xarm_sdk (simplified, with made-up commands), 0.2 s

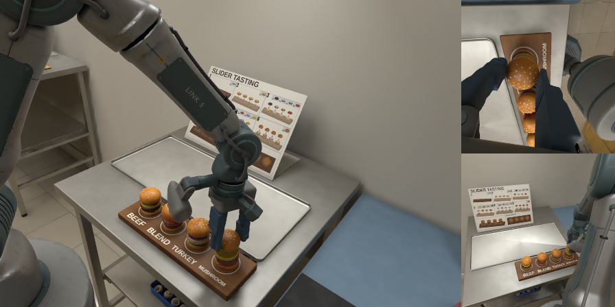R 189 -395 101, -7 9 -99, -58 80 12, 53. Base. Camera -321 -434 648, 85 4 -52, 8 -99 6
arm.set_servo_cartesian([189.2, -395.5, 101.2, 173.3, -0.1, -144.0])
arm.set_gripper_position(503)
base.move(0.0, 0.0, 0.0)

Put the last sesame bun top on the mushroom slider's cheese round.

arm.set_servo_cartesian([189.4, -395.9, 93.0, 173.3, -0.1, -144.0])
arm.set_gripper_position(448)
base.move(0.2, 0.2, 0.0)
